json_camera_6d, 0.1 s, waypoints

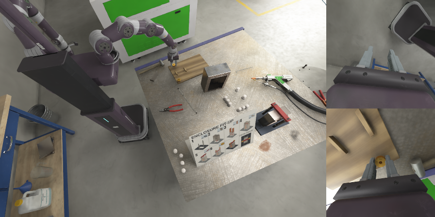R 101 -416 1282, 13 44 89, -99 9 10, 29. L -761 -418 1211, 13 44 89, 52 73 -44, 44. Base. Camera 1014, -13 -44 -89
{"right": {"position": [0.101, -0.416, 1.282], "rotation": [0.035, 0.893, -0.448, -0.991, 0.088, 0.099], "gripper": 0.029}, "left": {"position": [-0.761, -0.418, 1.211], "rotation": [0.847, -0.516, 0.132, 0.516, 0.735, -0.440], "gripper": 0.044}, "base": [0.000, 0.000, 0.000]}

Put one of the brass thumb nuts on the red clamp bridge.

{"right": {"position": [0.100, -0.416, 1.282], "rotation": [0.027, 0.897, -0.442, -0.992, 0.077, 0.097], "gripper": 0.000}, "left": {"position": [-0.761, -0.418, 1.211], "rotation": [0.851, -0.510, 0.123, 0.507, 0.740, -0.442], "gripper": 0.044}, "base": [0.001, 0.000, 0.000]}
